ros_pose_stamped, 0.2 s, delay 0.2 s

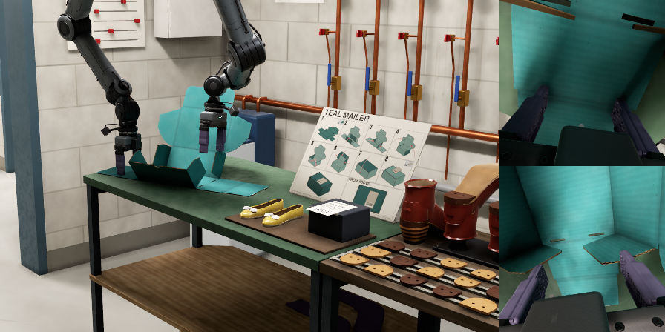R 257 -45 919, -11 -3 -99, 96 27 -11, 94. L 137 262 815, 0 0 -100, -96 -29 0, 82. Base. Camera -1323 -1802 1405, 69 69 -23, 71 -71 1
right_pose: {position: {x: 0.2566, y: -0.0454, z: 0.9186}, orientation: {x: -0.601, y: -0.797, z: 0.044, w: 0.035}}
right_gripper: {position: 0.0939}
left_pose: {position: {x: 0.1367, y: 0.2622, z: 0.8149}, orientation: {x: -0.804, y: 0.594, z: 0.001, w: 0.001}}
left_gripper: {position: 0.0822}
base: {forward: 0.0000, left: 0.0000, turn_left: 0.000}

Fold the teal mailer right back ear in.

right_pose: {position: {x: 0.2122, y: -0.0598, z: 0.9071}, orientation: {x: -0.599, y: -0.795, z: 0.079, w: 0.060}}
right_gripper: {position: 0.0940}
left_pose: {position: {x: 0.1322, y: 0.2597, z: 0.8049}, orientation: {x: -0.807, y: 0.590, z: 0.001, w: 0.001}}
left_gripper: {position: 0.0827}
base: {forward: 0.0000, left: -0.0001, turn_left: 0.000}
